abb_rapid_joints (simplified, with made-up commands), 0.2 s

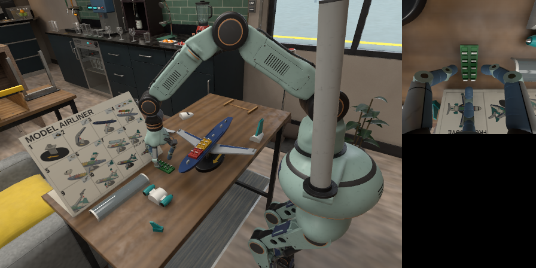R joints -32 40 88 -7 45 -23, 460 298 41, 1 0 -100, 51 86 0, 52, tips 0 -33 147, 29 17 147, -30 17 146. Torso joints 261. Base. Camera -136 785 631, 52 -66 -54, -81 -59 -5
MoveAbsJ [-31.7,40.0,87.9,-6.5,44.7,-23.3], v10, fine, tool0;
g_MoveTo 51.8;
Set_thumb [0.0,-33.5,146.7];
Set_index [29.4,17.3,146.8];
Set_middle [-29.6,17.0,146.3];
Set_torso [260.8];
Set_base [0.0,0.0,0.0];

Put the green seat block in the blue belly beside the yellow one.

MoveAbsJ [-31.6,41.9,87.7,-6.7,42.9,-23.0], v100, fine, tool0;
g_MoveTo 50.9;
Set_thumb [0.0,-32.5,146.7];
Set_index [28.4,16.3,146.8];
Set_middle [-29.7,17.1,146.3];
